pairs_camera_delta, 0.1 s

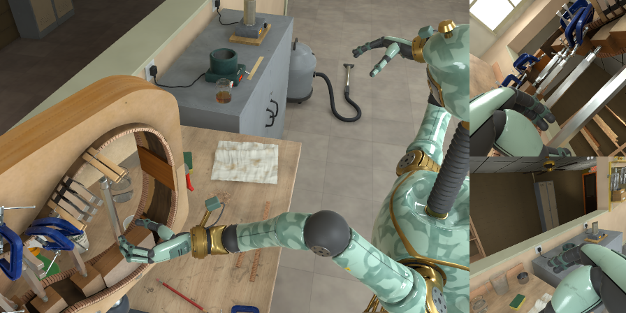R 316 -229 1044, -82 51 26, -19 -67 71, 81, tips 13 -10 103, 18 89 104, 3 90 105. L -197 146 828, -87 -36 34, 49 -60 63, 34, tips 13 -16 105, 18 -63 105, 4 -63 105. Camera 1921, 0 -77 -64

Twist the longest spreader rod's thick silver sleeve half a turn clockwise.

R: position x=+1 y=+0 z=+0 | L: position x=+35 y=+1 z=-19 grip=-1 thumb thumb_x=+0 thumb_y=+0 thumb_z=+0 index index_x=+0 index_y=+0 index_z=+0 middle middle_x=+0 middle_y=+0 middle_z=+0
